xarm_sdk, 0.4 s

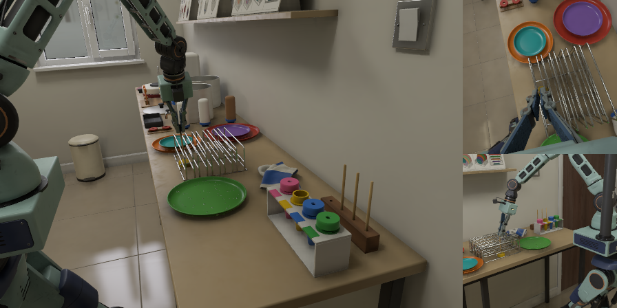R 426 415 148, 5 35 -93, 100 -1 5, 5. Base. Camera 284 -669 466, 26 89 -37, 95 -30 -5
arm.set_servo_cartesian([426.3, 414.9, 147.7, 177.2, -20.7, 90.3])
arm.set_gripper_position(29)
base.move(0.0, 0.0, 0.0)

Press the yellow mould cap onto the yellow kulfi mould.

arm.set_servo_cartesian([428.9, 414.4, 146.0, 177.2, -20.3, 90.2])
arm.set_gripper_position(0)
base.move(-0.1, -0.2, 0.0)
